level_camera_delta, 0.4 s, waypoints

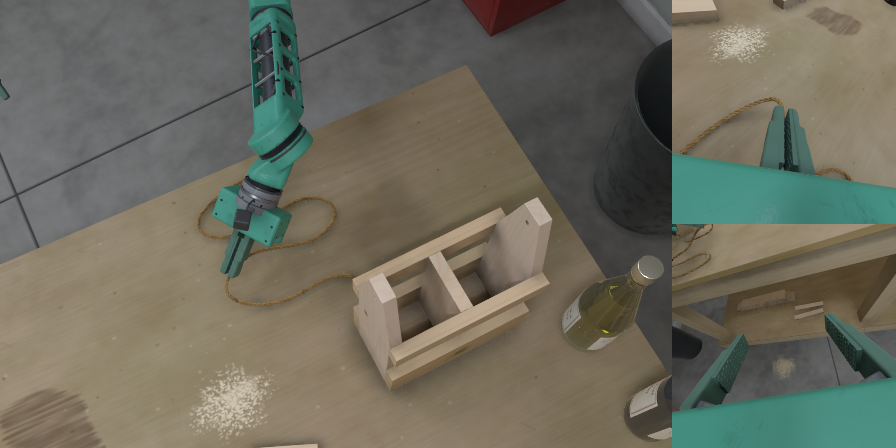R -680 1123 702, 47 59 -66, -84 6 -54, 104. L -211 1141 388, -40 59 -70, -86 4 52, 4. Camera 1188, -3 92 39, 100 3 0

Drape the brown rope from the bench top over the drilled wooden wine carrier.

R500500500500500500500 L508400486489513480496
